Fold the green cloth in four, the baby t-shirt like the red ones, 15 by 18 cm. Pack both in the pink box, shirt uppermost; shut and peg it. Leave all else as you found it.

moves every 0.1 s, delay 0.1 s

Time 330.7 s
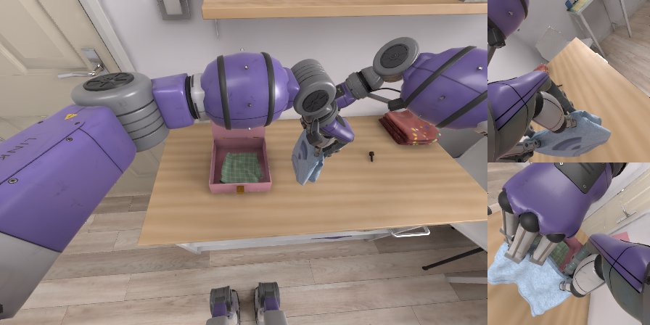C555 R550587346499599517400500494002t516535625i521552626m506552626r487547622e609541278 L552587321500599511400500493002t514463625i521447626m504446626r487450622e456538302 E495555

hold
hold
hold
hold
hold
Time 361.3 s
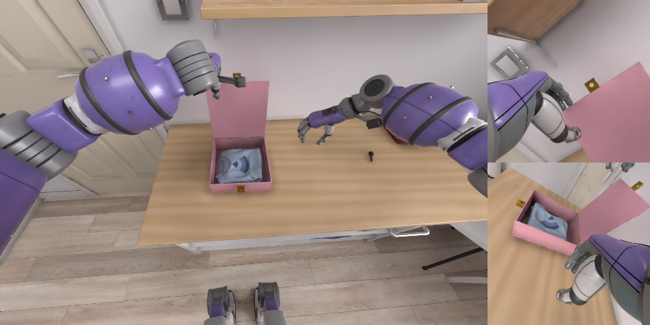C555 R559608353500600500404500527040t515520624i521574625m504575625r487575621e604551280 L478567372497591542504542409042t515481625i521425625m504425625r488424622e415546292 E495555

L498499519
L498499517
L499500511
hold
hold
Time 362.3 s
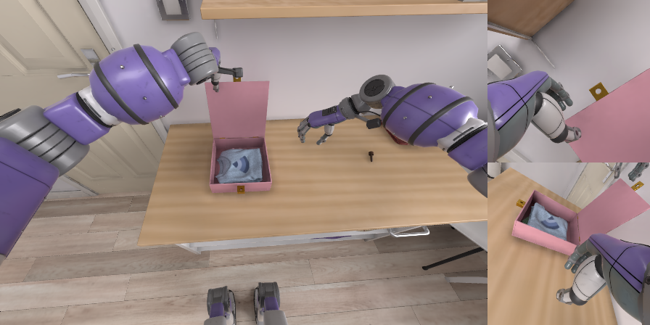C555 R559608353500600500404500527040t515520624i521574625m504575625r487575621e604551280 L477569382497591542504542409042t515481625i521425625m504425625r488424622e419547294 E495555

L499517503
L499517502
L500517501
L500515500
L500509500
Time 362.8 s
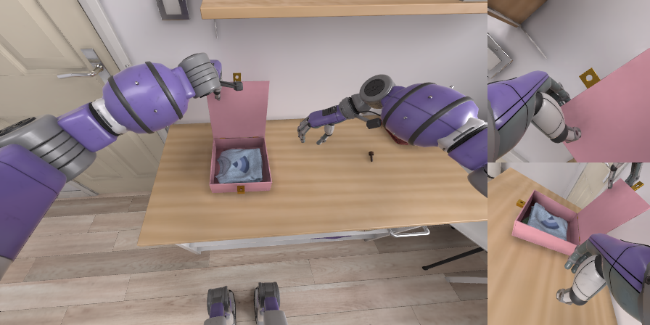C555 R559608353500600500404500527040t515520624i521574625m504575625r487575621e604551280 L476578383497591542504542409042t515481625i521425625m504425625r488424622e419550293 E495555

L500503500
hold
hold
L500499495t500497500i500502500m500503500r500503500
L501497490t500495500i500504500m500505500r500505500
L501496487t500495500r500505500
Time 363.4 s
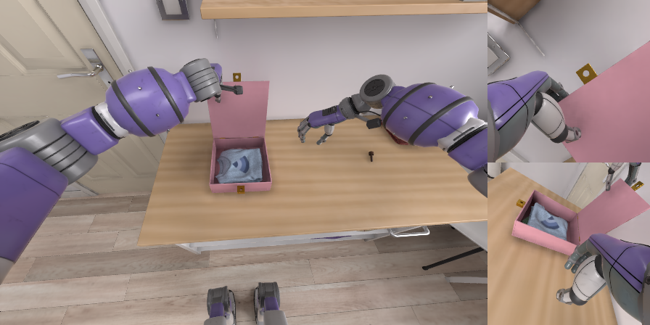C555 R559608353500600500404500527040t515520624i521574625m504575625r487575621e604551280 L477579381498591542504542409039t515480625i521426625m504426625r488426622e418551292 E495555

L501496486i500504500m500503500
L501496484t500493499
L501496482t501485496i500508499m500504499e492498496
L501497480t502480494i499510497m500506498e492498496
L502498480t500505501i500499500m500500501e492500496
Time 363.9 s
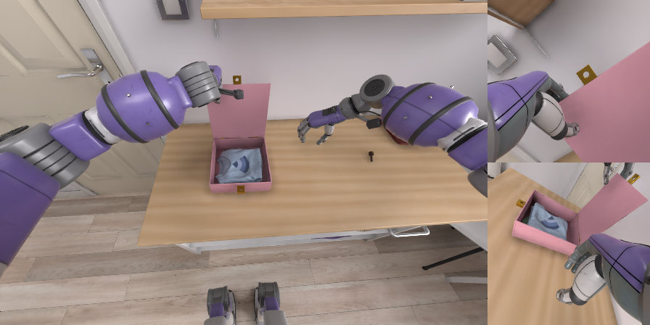C555 R559608353500600500404500527040t515520624i521574625m504575625r487575621e604551280 L477577373498591542504542410019t516467622i521433625m504432625r488430622e414551290 E495555

L501500480501500501500m500497501e493503495
L501500481502500501500e493504494
L501500482502500500500m500499500e494504495
L501502484502500500500e495505495
L501502486502500500500t500501500e496504496
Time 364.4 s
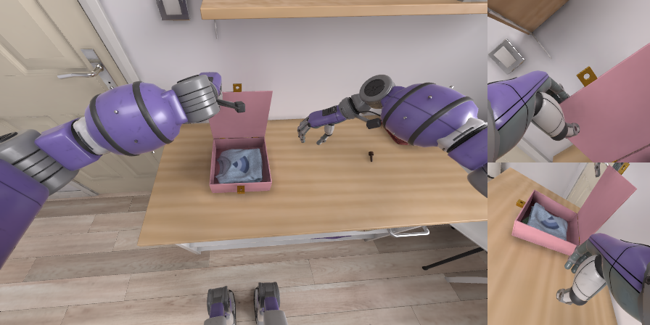C555 R559608353500600500404500527040t515520624i521574625m504575625r487575621e604551280 L478576363497589545504545411029t515475624i521431625m504431625r488430622e411553287 E495555

L502501488502500500500
L501502493
hold
hold
L500500500
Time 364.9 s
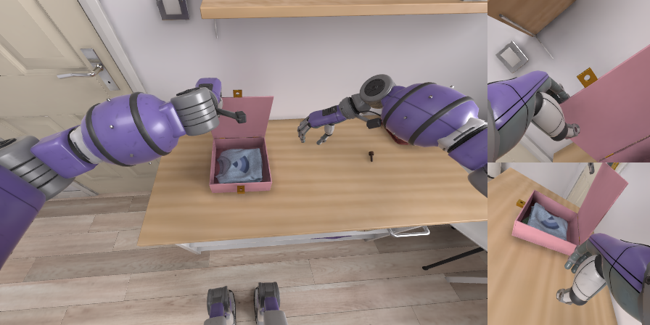C555 R559608353500600500404500527040t515520624i521574625m504575625r487575621e604551280 L478577359497588547504547412030t515475624i521430625m504431625r488430622e410554286 E495555

L500500499
L500501494501500500500
L500503488502500500500
L501504485502500500500
L502505484502500500500
L502506483503500501500
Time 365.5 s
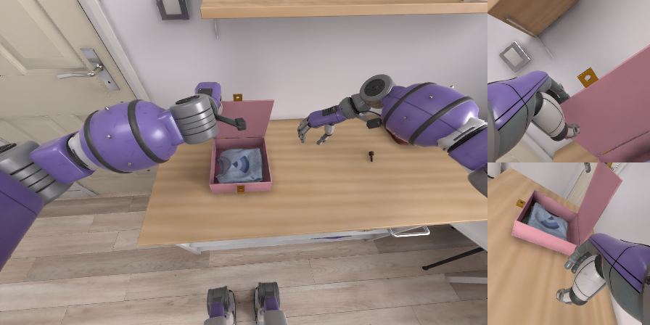C555 R559608353500600500404500527040t515520624i521574625m504575625r487575621e604551280 L478578355497587549504549413030t515475624i521430625m504431625r488430622e409557284 E495555

L501507483503500501500
L501508483503500500500e497505494
L501510482503500500500
L501511481503500500500
L501514480504500500500
